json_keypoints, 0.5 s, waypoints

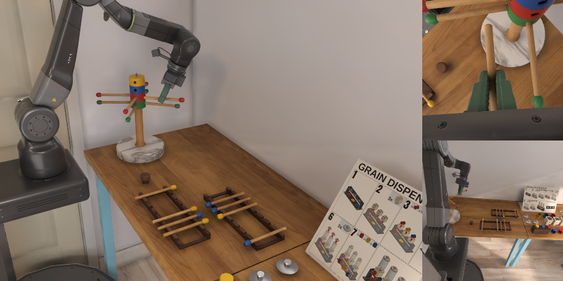R 494 -8 261, -32 25 -91, 62 79 0, 9. Camera -113 -1326 800, 48 76 -44, 85 -52 2
{"arm": {"points": [532.6, -38.6, 370.7, 485.1, -19.4, 261.3, 502.7, 3.1, 261.3]}}

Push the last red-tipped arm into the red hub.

{"arm": {"points": [567.3, 13.2, 355.8, 522.3, 34.3, 246.2, 534.3, 50.3, 246.2]}}
